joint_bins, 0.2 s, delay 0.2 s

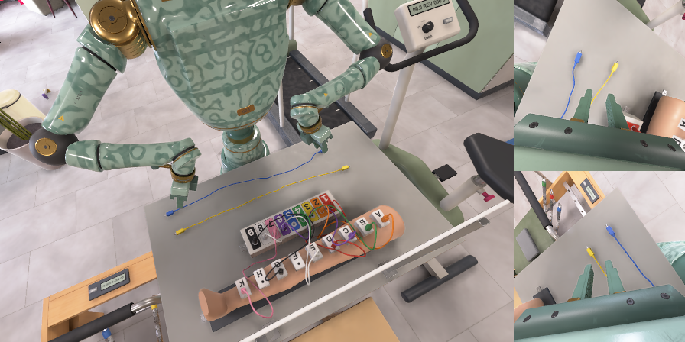R joints 52 56 -97 126 76 -117 51, 274 -307 127, 8 -39 -92, -91 34 -22, 23. L joints 44 40 -86 123 83 -133 54, 297 208 133, 14 33 -93, 96 20 22, 26. Torso joints 472. Base. Camera 716 -163 825, -52 15 -84, 40 91 -9

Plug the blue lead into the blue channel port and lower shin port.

120 118 117 109 125 119 119 53 120 122 114 113 125 120 122 61 128 128 128 128
